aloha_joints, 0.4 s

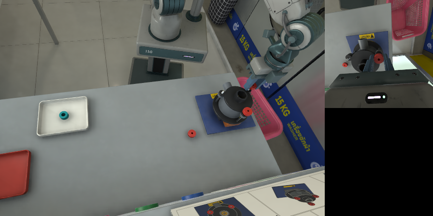R joints -22 21 19 96 -8 63 -150, 459 302 963, 1 1 -100, -24 97 0, 27. Torso joints 416. Camera 844 -38 1463, -46 7 -88, -6 99 11
[-0.388, 0.375, 0.335, 1.674, -0.135, 1.105, -2.618, 0.24, 0.416]

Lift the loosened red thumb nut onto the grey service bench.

[-0.298, 0.391, 0.457, 1.676, -0.193, 1.109, -3.012, 0.00, 0.416]
